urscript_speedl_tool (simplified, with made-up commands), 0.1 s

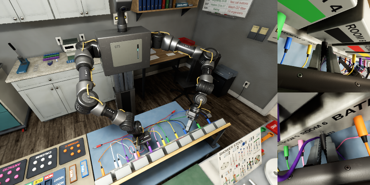R 49 833 430, 41 91 -11, -90 38 -22, 12. L 315 737 507, -32 81 -50, -59 -58 -57, 13. Base. Camera 944, -1 64 77, 100 1 0

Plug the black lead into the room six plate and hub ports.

right: speedl(in_tool([0.025, 0.000, 0.020, 0.01, -0.02, 0.01]), a=5)
right: rq_move(255)
left: speedl(in_tool([0.023, -0.002, 0.020, 0.01, -0.04, -0.02]), a=5)
left: rq_move(254)
set_base([0.000, 0.000, 0.00])
